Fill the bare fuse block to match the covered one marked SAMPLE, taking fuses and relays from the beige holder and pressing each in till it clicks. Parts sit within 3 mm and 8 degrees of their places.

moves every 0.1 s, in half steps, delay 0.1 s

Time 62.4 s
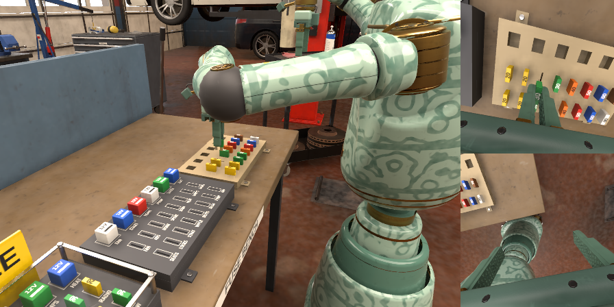C526 R559538517500600499535501594110e610495567 L489588445499600500536500593008e498534373

L464490402e520500417
L462498396e528508413
L463500394
L462498394
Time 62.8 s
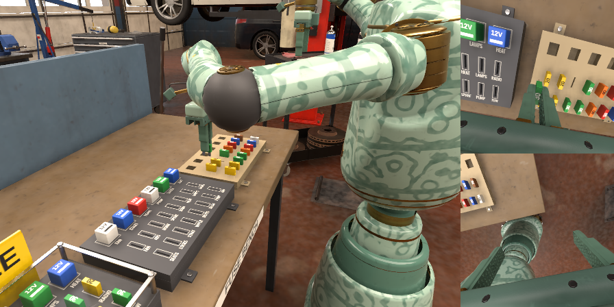C526 R559538517500600499535501594110e610495567 L482584426500600501536499593008e502533355

L460500394
L460500396
L462500396
L462498396
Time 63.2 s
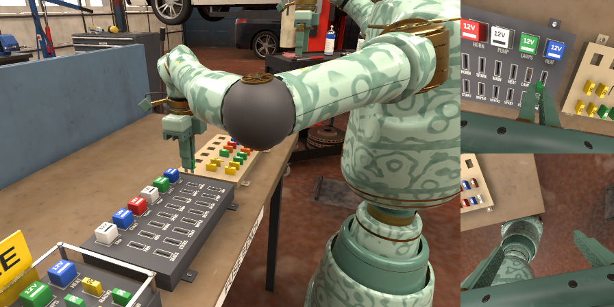C526 R559538517500600499535501594110e610495567 L473584403500600501536499593008e509532340

L462498394
L462500394
L462500396
L462502400
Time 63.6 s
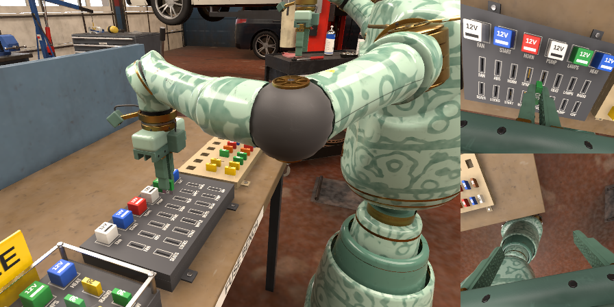C526 R559538517500600499535501594110e610495567 L465584380500600501536499593008e517531330

L464508406
L471520423
L480532443
L489534468
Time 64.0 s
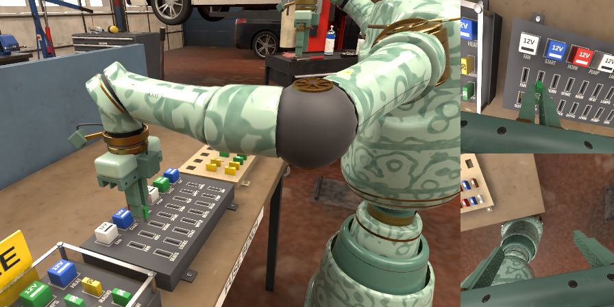C526 R559538517500600499535501594110e610495567 L458586363500600501536499593008e521531326

L497528488
L500516498
hold
hold
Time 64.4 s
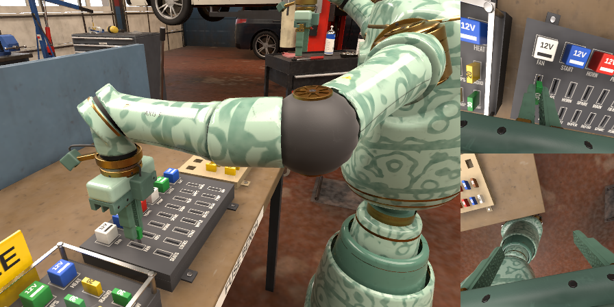C526 R559538517500600499535501594110e610495567 L455593357500600500536500593008e521533325

hold
L500504500
L500510500
L502516500
L502520500
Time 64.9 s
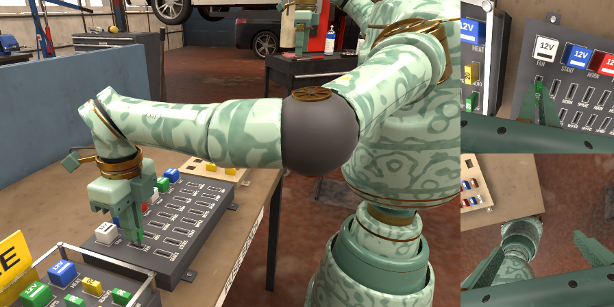C526 R559538517500600499535501594110e610495567 L455593357500600500536500593008e521533326

L502522500
L500524500
L500522500500500500500
L500522500
